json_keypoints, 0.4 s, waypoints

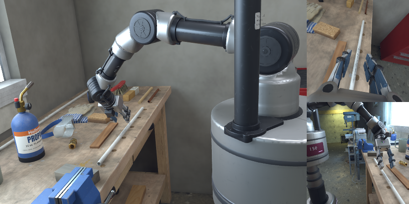R 697 132 85, 50 -51 -70, -71 -70 0, 48. Camera -474 640 549, 82 -48 -31, -52 -85 -8
{"arm": {"points": [636.7, 193.7, 168.9, 721.1, 156.2, 85.1, 673.1, 108.7, 85.3]}}

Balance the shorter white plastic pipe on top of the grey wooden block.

{"arm": {"points": [650.1, 179.2, 118.1, 730.8, 137.7, 34.4, 689.6, 97.5, 34.5]}}
